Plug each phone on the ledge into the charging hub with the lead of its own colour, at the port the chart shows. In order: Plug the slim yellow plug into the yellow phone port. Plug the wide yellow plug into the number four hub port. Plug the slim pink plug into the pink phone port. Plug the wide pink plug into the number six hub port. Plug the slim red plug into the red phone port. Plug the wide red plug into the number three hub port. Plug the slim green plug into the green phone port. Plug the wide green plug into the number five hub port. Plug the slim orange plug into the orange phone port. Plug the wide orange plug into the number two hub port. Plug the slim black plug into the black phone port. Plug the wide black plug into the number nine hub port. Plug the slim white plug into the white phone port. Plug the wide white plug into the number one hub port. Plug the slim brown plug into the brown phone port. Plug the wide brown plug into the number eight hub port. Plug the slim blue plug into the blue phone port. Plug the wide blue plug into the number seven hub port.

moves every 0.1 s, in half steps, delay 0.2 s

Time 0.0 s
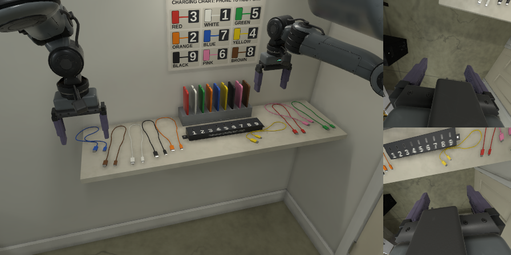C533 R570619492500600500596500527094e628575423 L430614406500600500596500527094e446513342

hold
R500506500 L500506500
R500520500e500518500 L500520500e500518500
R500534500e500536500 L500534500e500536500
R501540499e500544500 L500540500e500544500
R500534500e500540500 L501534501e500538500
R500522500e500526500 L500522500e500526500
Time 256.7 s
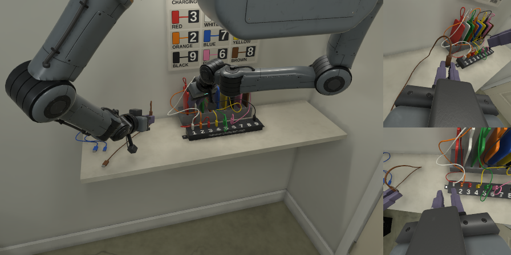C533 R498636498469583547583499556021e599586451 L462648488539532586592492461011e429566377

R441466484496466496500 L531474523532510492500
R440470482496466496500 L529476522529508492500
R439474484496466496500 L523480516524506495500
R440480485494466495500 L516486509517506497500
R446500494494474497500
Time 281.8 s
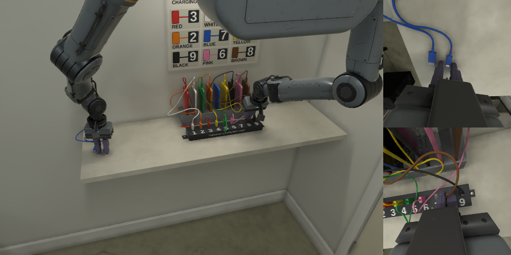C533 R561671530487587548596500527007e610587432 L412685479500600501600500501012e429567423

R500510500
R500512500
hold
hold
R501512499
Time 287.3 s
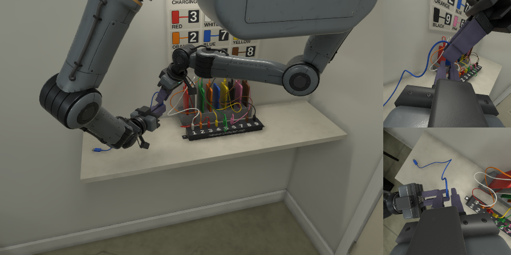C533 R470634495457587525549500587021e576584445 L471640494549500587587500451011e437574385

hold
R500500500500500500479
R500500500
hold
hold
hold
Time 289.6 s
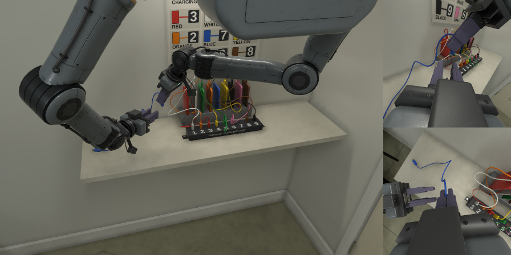C533 R469635495457587525549500587006e576584445 L461644486551517584585504447022e426566381

L456530500471510525500
L453528503471510525500
L453528503474510525500
L455528499474508525500
L455528499473508526500
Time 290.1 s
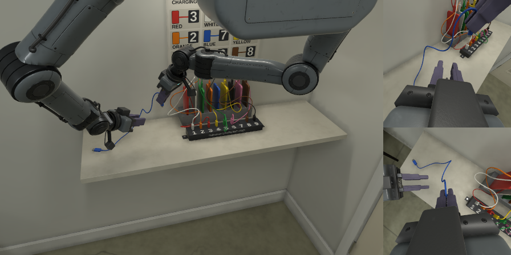C533 R469635495457587525549500587006e576584445 L448652487550549571578509439022e416557388

L453526500473510526500
L452526502473510524500
L452526499471508525500
L452524499473508526500
L452524499474510525500
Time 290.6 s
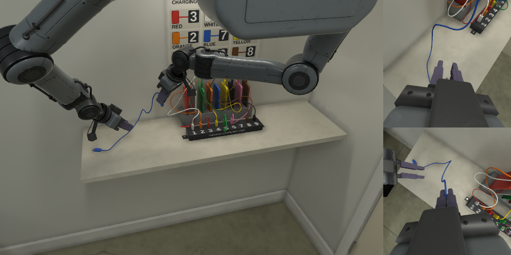C533 R469635495457587525549500587006e576584445 L435660487540576551570510430022e412553398

L452524499473510524503
L452524499473508526500
L452524499473508526500
L452524499471510525500
L450522500473510526500
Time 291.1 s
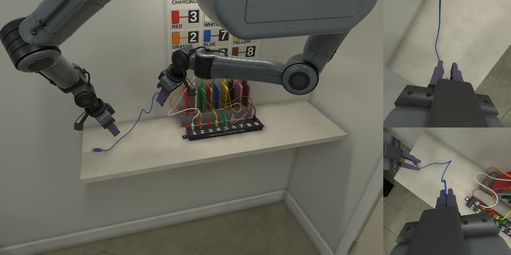C533 R469635495457587525549500587006e576584445 L422666486522594527562508422025e413554412

L450520500474508525500
L459518497477506522500
L470512500482506516500
L482508499489504509500
hold
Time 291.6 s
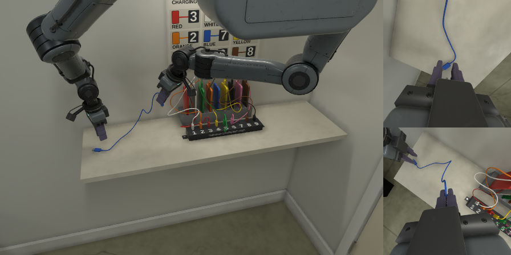C533 R469635495457587525549500587006e576584445 L409672486502600503554501416025e419555428

hold
hold
hold
hold
L499500499501504501500
L499502499501508501500
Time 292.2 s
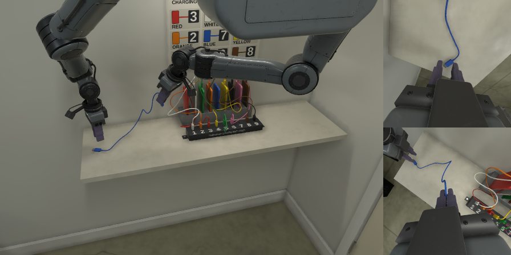C533 R469635495457587525549500587006e576584445 L407672486500600500554500416025e420555430

L494506497500516500500
L491508497500522500500
L490510496500528500500
L488512492500534500500
L488512492500536500500
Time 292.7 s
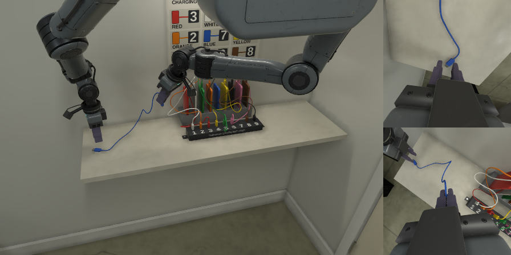C533 R469635495457587525549500587006e576584445 L406674485499600500538500408025e420555431

L487512493500534500500
L488512495500534500500
L490512493500534500500
L488514492500532500500
L488516495500528500500
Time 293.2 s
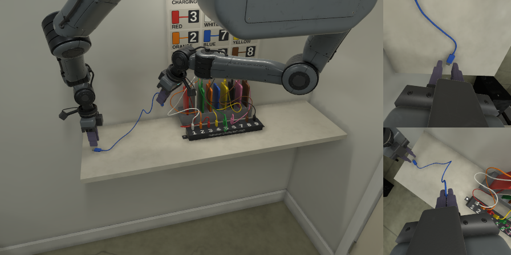C533 R470635495457587525549500587006e576584445 L402677483500600500505500400025e422555434

L494520497500518500500
L497522500500510500500
L499522499
L500518500
L500510500
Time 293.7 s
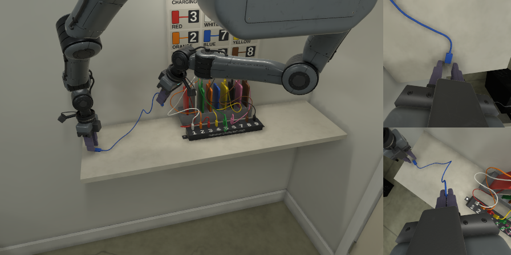C533 R470635495457587525549500587006e576584445 L401683482500600500490500401025e429558440

L500504500
hold
L500500500500500500475
hold
L500500500
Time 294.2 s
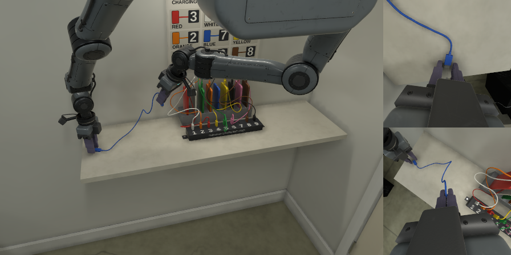C533 R469635495457587525549500587006e576584445 L401684482500600500490500401025e432560442

hold
hold
hold
L500498500
L500482500
R501500501 L503462500
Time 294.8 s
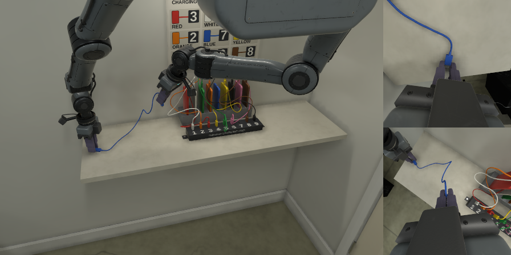C533 R470635495457587525549500587006e576584445 L401684482500600500490500401015e432560442

R516498506501504501500 L516442501504496493500
R539496517501510501500 L536432506511490483500e425454436
R566494529501518501500 L553446508512486476500e450466445
R585490541503524503500 L560468509513484471500
R599490543504526504500 L567480510516482468500
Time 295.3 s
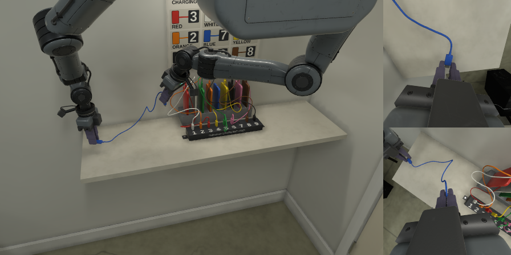C533 R475634497458586528554500584006e583586444 L406671483507600505495506400015e414550426

R599490543504528504500 L566480512516482468500
R598490545504528504500 L563480512516482468500
R599490546503528503500 L561480513516482471500
R601490544503528503500 L561480510516482471500
R597490546503528503500 L560480512516482468500
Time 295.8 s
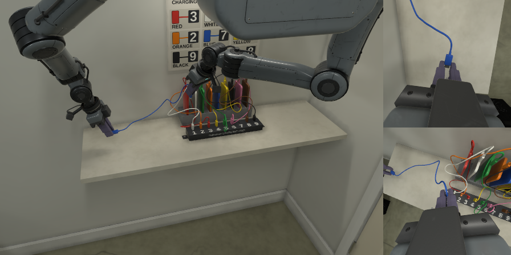C533 R502631509463584541573499568006e602587442 L423665486532592522515518403015e411551415

R587494562503530503500 L560478512516482468500
R572498578500532500500 L560478512516482471500
R542504590496530499500 L559478513516482471500
R513508597493526496500 L559476513516482471500
R495510594491522495500 L557476512516482471500
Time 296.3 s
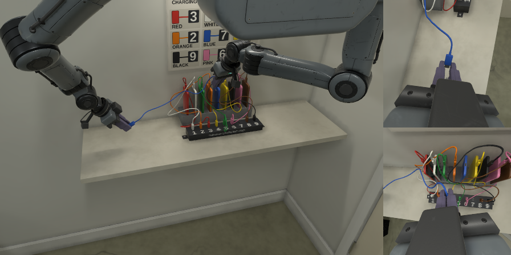C533 R526629526475583550590500544006e606587442 L440659489551576542537524410015e412554405

R490510581493520496500 L557476512517482470500
R492506553496514499500 L558476511516482468500
R495504528496506499500 L558476511514482470500
R499502513499502499500 L557478509516480471500
L556476511516480471500
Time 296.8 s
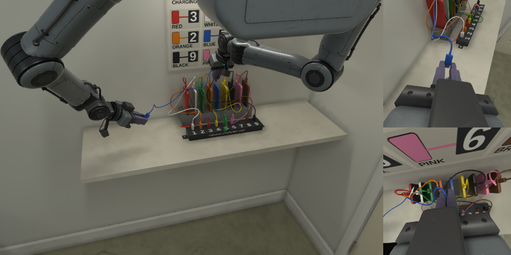C533 R525632547486586548596500528006e593585455 L456652493560552561559523422015e418561396

L556476511516482471500
L554476512516482471500
L554476509516482471500
L554476509516482471500
L551476509516482471500
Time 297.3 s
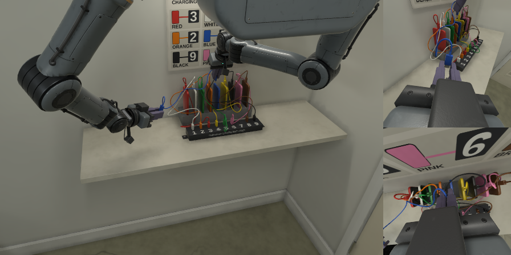C533 R525632548486587548596500528006e593585456 L473645496558522578578513439015e430570388

L547478508515484473500
L537482507511488480500
L526488505508490486500
L514494502
hold
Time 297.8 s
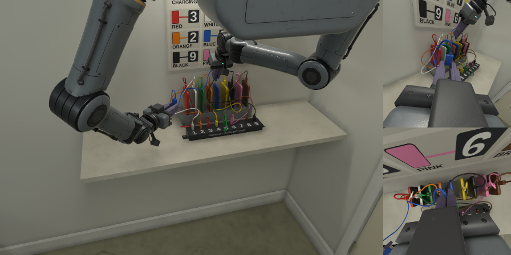C533 R525632548486587548596500528006e593585456 L484640498550502587587502450015e444578385

L499500501500500500500
hold
L500500500
hold
R501506501
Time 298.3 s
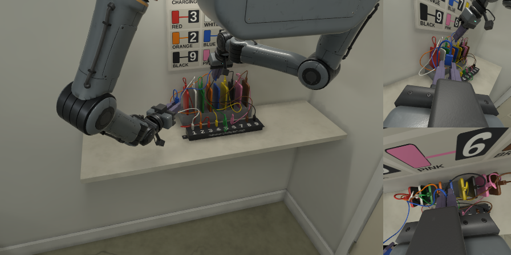C533 R525632548486587548596500528006e593585456 L485640498549500587587501451015e445578385

R506512503
R510518504500502500500
R513522507
R509520508
R503512511
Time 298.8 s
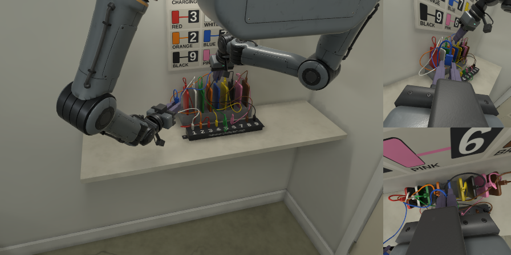C533 R526636549487587548596500527006e593585455 L485640498549500587587501451015e445578385

R499504513
R498502511
R500504506
R500504503
R500504500
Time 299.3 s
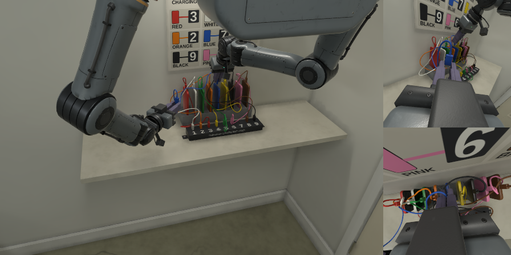C533 R527638552487587548596500527006e591585456 L485640498549500587587501451015e445578385

R500506500
R500508500
R500510500
R500512500
R503512500
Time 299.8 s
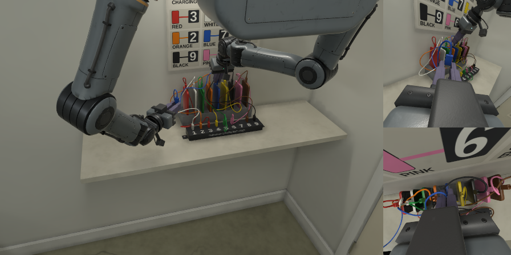C533 R527639552486586548596500527006e591585456 L485640498549500587587501451015e445578385

hold
hold
hold
R503514497
R503516497
R501518496
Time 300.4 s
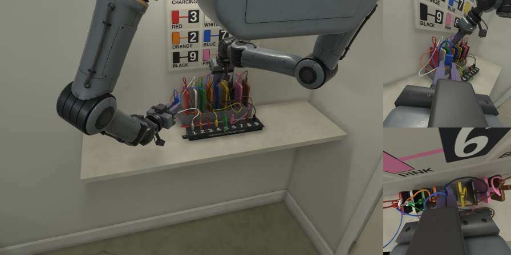C533 R527639552486586549596500527006e591585456 L485640498549500587587501451015e445578385

R501516496
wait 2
R503508497
R501504499
R501502499
hold
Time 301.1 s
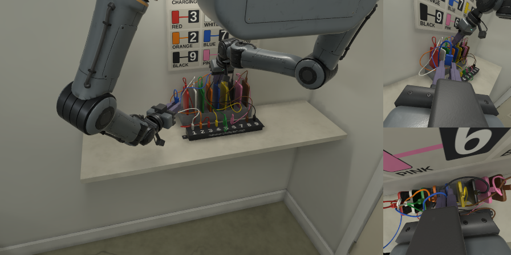C533 R527640552486586549596500527006e591585456 L485640498549500587587501451015e445578385

hold
R500502497497500500515
hold
R501502499500500500500
R501502499
hold
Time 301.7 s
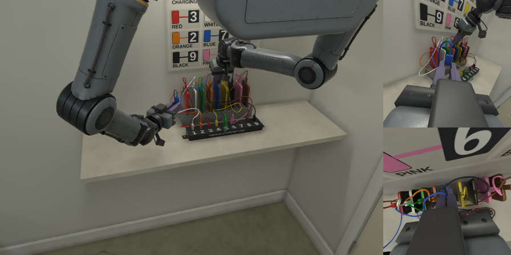C533 R527640552486587548596500527010e591585456 L485640498549500587587501451015e444578385

hold
R500492497
R502480489
R508468474500498500500
R512460454503494500500
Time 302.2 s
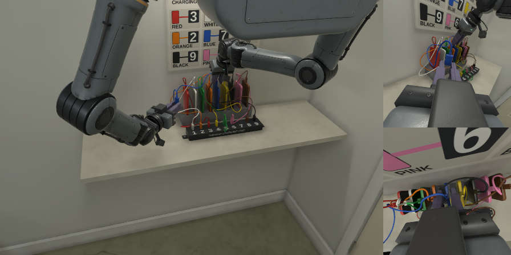C533 R527639551486587548596500527021e592585455 L485640498549500587587501451015e445578385

R519464433506488503500
R524476418507482504500
R516482409509476503500
R499484404509472503500
R474484410506468503500
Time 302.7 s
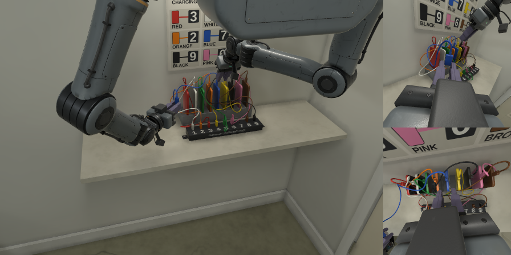C533 R531630534479584550593501537021e607587441 L485640498549500587587501451015e444578385

R443486423501466499500
R423488436497466497500
R413490444496466496500
R410492444496468496500
R409490448496468496500
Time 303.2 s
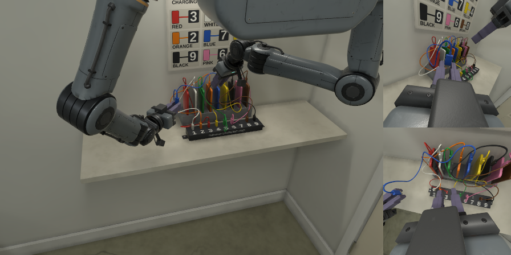C533 R518626513465583543577499564021e609587436 L485640498549500587587501451015e445578385

R412492448494468497500
R412492448494468497500
R422504458496472496500
R437524480499482499500
R457538496499490499500
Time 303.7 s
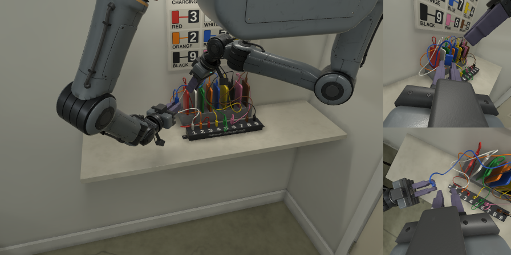C533 R494624498457586528554500584021e593587438 L485640498549500587587501451015e445578385

R473536505
R485528508
R490522507
R495514506
R497506503
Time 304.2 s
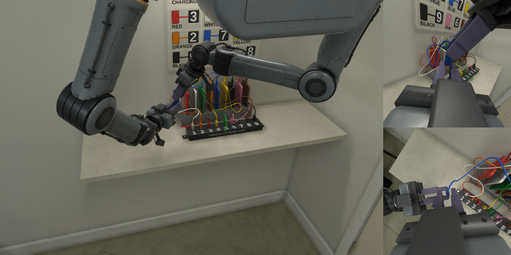C533 R485633498457587524549500587021e587587440 L485640498549500587587501451015e445578385

hold
hold
R500500500500500500479
hold
hold
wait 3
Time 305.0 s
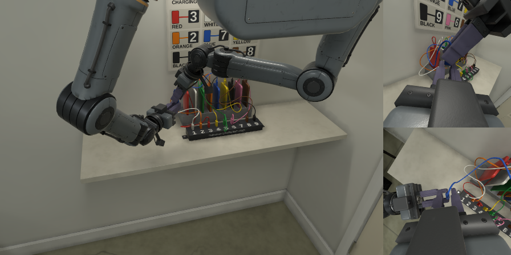C533 R484634498457587524549500587019e586587440 L485640498549500587587501451015e445578385

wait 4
L500500500500500500515
L500500500500500500511
hold
hold
hold
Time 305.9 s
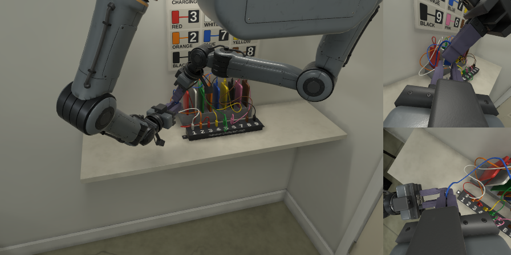C533 R484634498457587524549500587007e586587440 L485640498549500587587501451030e445578385

hold
L495500490
L486500476
R510500501501502501500 L479498464493496502500
R526500505501506501500 L477492463483488503500e480474446
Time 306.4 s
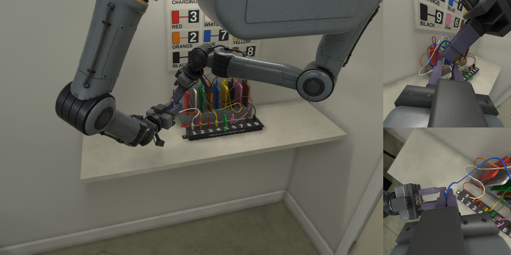C533 R484634498457587524549500587007e586587440 L484640496549500587587501451026e444577383

R553504511501512501500 L482488470475482507500
R579504518503518503500 L488484483471480508500
R597506522503522503500 L493484493471478508500
R601506523503524503500 L496486496471478508500
R601506523503524503500 L496486496471480508534
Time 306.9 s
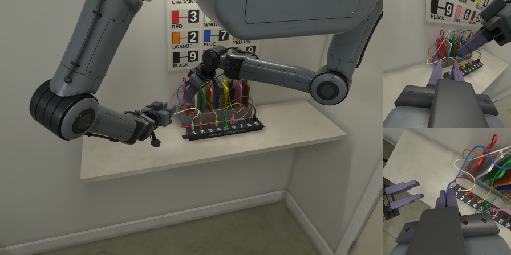C533 R501635502458585531560500580007e599588435 L479636489534524591594497466026e440570369

R603506525504524504500 L493484496471480508500
R604506523504524504500 L493484496471478508500
R603506522503524503500 L497486494471480508500
R603506525503524503500 L498488496473482508500
R603508525503524503500 L496490499482486508500
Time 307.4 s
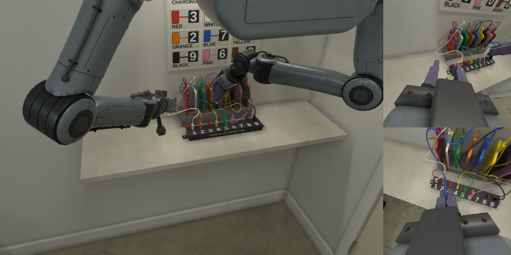C533 R532636509465583544578500563007e617585425 L478632487511553584599498488059e442568363

R599520526501526501500 L499496499490492505500
R586540531500530500500 L499498499
R559564536497530500500
R528582537494528497500
R506588535491524495500
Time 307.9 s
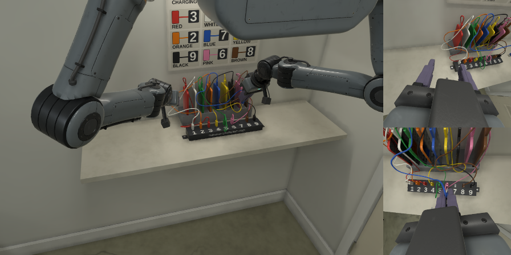C533 R554648517477583551592501540007e623582419 L477631487506559581600500493060e445570362

R495580528491518495500
R492560520494514497500
R495538512496510499500
R497520506
hold
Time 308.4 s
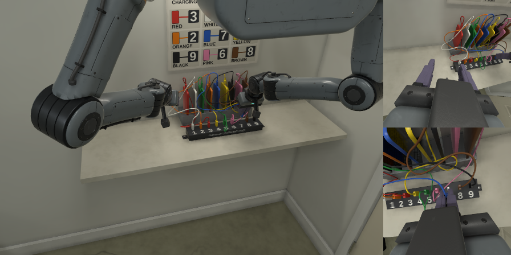C533 R553664524486586549596500527007e611586428 L477631487506558581600500493060e445570362

hold
hold
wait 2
R501508501
R502518504
R499522510499500499500
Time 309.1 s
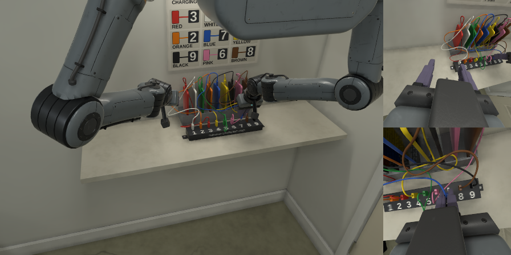C533 R553666524486586548596500527007e610587428 L477631487506558581600500493060e445570362

R496520513
R496512513
R498504511
R499504507
R499504501
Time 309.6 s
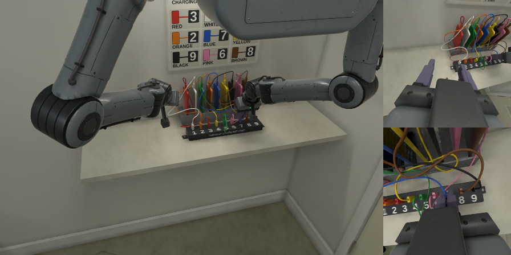C533 R553670526487587548596500527007e607587432 L477631487506558581600500493060e445570362

R499506499
R500506500
R500506500
R501508501
R501508501
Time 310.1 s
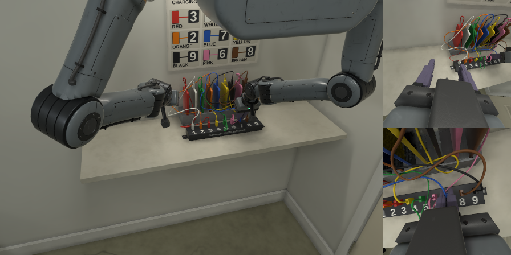C533 R552671527487587548596500527007e607587432 L477631487506558581600500493060e445570362

R500508500
R501508499
hold
L500500500
hold
R501508499
R501512499
R501514499
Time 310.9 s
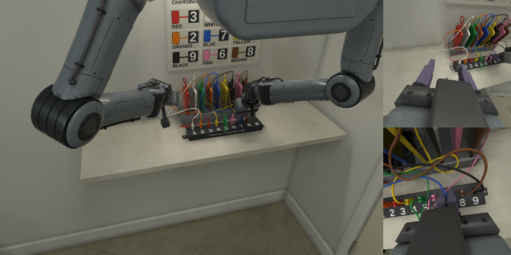C533 R552672527486587548596500527007e606587433 L477631487506558581600500493060e445570363

R501516499
R503518497
hold
hold
R501508499
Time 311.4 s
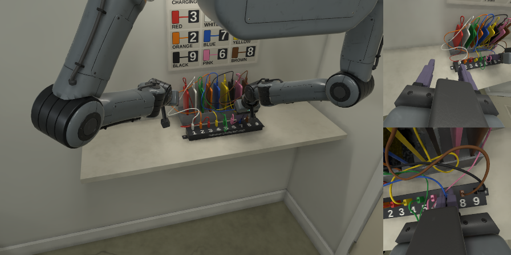C533 R552673527486586548596500527007e606587433 L477631487506558581600500493060e445570363

R501502499
hold
hold
R501502499500500500514
hold
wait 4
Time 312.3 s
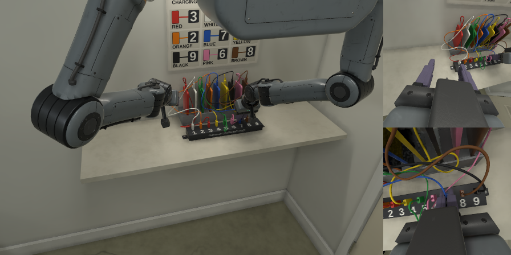C533 R552673527486587548596500527011e606587433 L477631487506558581600500493060e445570363

R499496501
R501486496
R504476487
R506462476
R506450470
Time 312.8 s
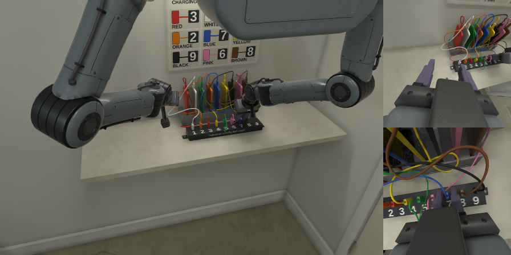C533 R553671526486587548596500527021e608587431 L477631487506558581600500493060e445570363

R503446467
R495450468
R468466470
R441486475
R430500484
